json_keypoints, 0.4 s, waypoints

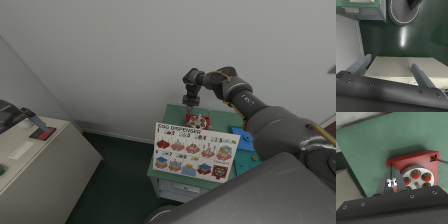R 646 -410 126, 0 -1 -100, -55 -83 1, 20. L 431 281 460, 0 0 -100, -71 71 0, 110. Base. Camera 125 -29 774, 63 -26 -73, -38 -93 0
{"right": {"points": [646.3, -409.8, 246.4, 656.8, -394.0, 126.2, 634.9, -427.0, 126.5]}, "left": {"points": [431.3, 280.9, 580.2, 385.0, 326.9, 460.4, 477.0, 235.1, 460.1]}, "base": [0.0, 0.0, 0.000]}

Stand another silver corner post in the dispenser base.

{"right": {"points": [646.1, -410.7, 244.4, 651.3, -402.1, 124.4, 640.4, -418.9, 124.4]}, "left": {"points": [430.8, 279.6, 579.9, 384.5, 325.7, 460.1, 476.5, 233.9, 459.7]}, "base": [-0.1, 0.0, 0.001]}
